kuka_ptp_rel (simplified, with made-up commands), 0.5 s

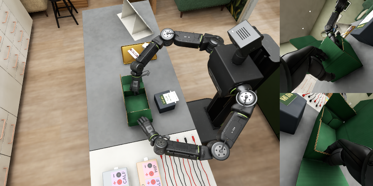R joints 93 31 -106 70 118 -48 -38, 612 -107 36, -2 -4 -100, 41 91 -5, 0, tips 9 36 104, 19 41 104, 5 49 106, -9 37 47, -18 34 41. L joints 66 45 -65 71 138 -53 -82, 619 157 99, 27 -52 -81, -14 81 -57, 50, tips 13 -8 104, 18 -71 105, 3 -71 105, -10 -72 102, -23 -73 92. Torso joints 612. Base. Camera 679 547 1156, -6 -50 -86, -98 20 -4

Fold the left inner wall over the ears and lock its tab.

L: PTP_REL {A1 -3.62, A2 -6.91, A3 4.30, A4 -6.37, A5 4.46, A6 -4.82, A7 -7.22}
L: GRIP(61.1)
L: SET_thumb({thumb_x -0.1, thumb_y 3.1, thumb_z 0.0})
L: SET_index({index_x 1.0, index_y -5.7, index_z 0.2})
L: SET_middle({middle_x 0.0, middle_y -3.7, middle_z -0.1})
L: SET_ring({ring_x 0.0, ring_y -2.3, ring_z 0.0})
L: SET_little({little_x 0.1, little_y -2.6, little_z -0.5})
